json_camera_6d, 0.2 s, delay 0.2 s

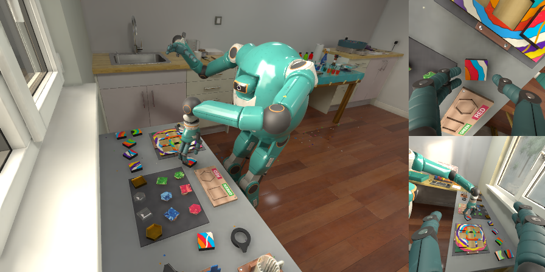R -115 -413 1051, 17 64 -75, -90 -21 -38, 126, tips 0 -75 146, 12 74 147, -12 74 147. L -59 85 892, -6 84 54, 61 -40 68, 56, tips 0 37 145, 12 -36 146, -12 -36 146. Base. Camera 598, 6 -84 -54
{"right": {"position": [-0.115, -0.413, 1.051], "rotation": [0.402, -0.736, -0.544, -0.900, -0.207, -0.384], "gripper": 0.126, "thumb": [0.000, -0.075, 0.146], "index": [0.012, 0.074, 0.147], "middle": [-0.012, 0.074, 0.147]}, "left": {"position": [-0.059, 0.085, 0.892], "rotation": [-0.791, -0.371, 0.486, 0.609, -0.401, 0.684], "gripper": 0.056, "thumb": [0.000, 0.037, 0.145], "index": [0.012, -0.036, 0.146], "middle": [-0.012, -0.036, 0.146]}, "base": [0.000, 0.000, 0.000]}

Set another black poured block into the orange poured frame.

{"right": {"position": [-0.115, -0.413, 1.051], "rotation": [0.402, -0.737, -0.544, -0.900, -0.207, -0.384], "gripper": 0.126, "thumb": [0.000, -0.075, 0.146], "index": [0.012, 0.074, 0.147], "middle": [-0.012, 0.074, 0.147]}, "left": {"position": [-0.065, 0.102, 0.903], "rotation": [-0.796, -0.368, 0.480, 0.602, -0.405, 0.688], "gripper": 0.052, "thumb": [0.000, 0.033, 0.145], "index": [0.012, -0.032, 0.146], "middle": [-0.012, -0.032, 0.146]}, "base": [0.000, 0.000, 0.000]}
